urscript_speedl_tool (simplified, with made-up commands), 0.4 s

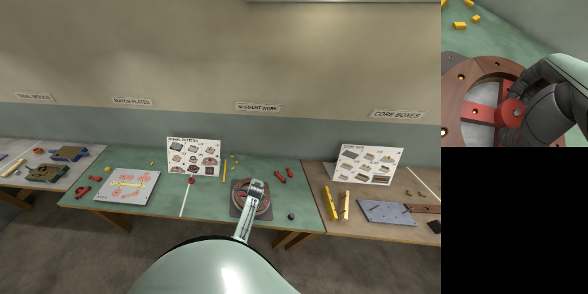R 202 881 462, 1 100 0, 43 0 90, 41, tips 20 24 149, 31 85 150, 8 85 150, -14 52 67. Base. Head -9 45. Camera 955, 0 71 71, 100 0 0

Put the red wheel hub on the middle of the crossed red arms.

speedl(in_tool([0.000, 0.000, -0.007, 0.00, 0.00, 0.00]), a=5)
rq_move(157)
set_thumb([-0.004, -0.034, 0.004])
set_index([0.003, 0.019, 0.004])
set_middle([0.000, 0.018, 0.003])
set_ring([0.000, 0.000, 0.000])
set_base([0.000, 0.000, 0.000])
set_head([0.00, 0.00])
